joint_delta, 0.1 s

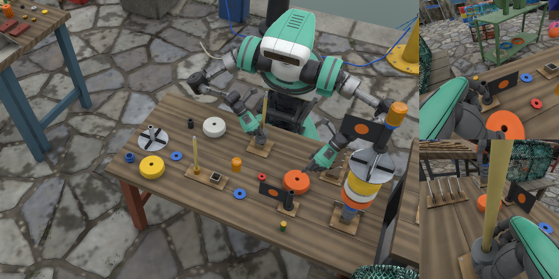R joints 74 47 -45 127 84 -69 30, 463 -7 121, -35 36 -86, 71 71 1, 33, tips 15 15 124, 15 82 125, 6 45 63, -10 42 56, -22 42 51. L joints 85 77 -43 110 95 -61 34, 607 256 183, -4 -48 -88, -100 9 0, 46, tips 15 -5 125, 15 -88 125, 6 -44 74, -10 -40 66, -21 -39 59. Torso joints 31. Base. Camera 1692 352 1523, -58 -30 -76, -44 90 -2

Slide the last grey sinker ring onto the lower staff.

R501499500500500499501503t500497500i500503500m500500501r499500501l501500500 L500500500500500500500499t500500500i500501500m500500500r500500500l500500500 B500500500
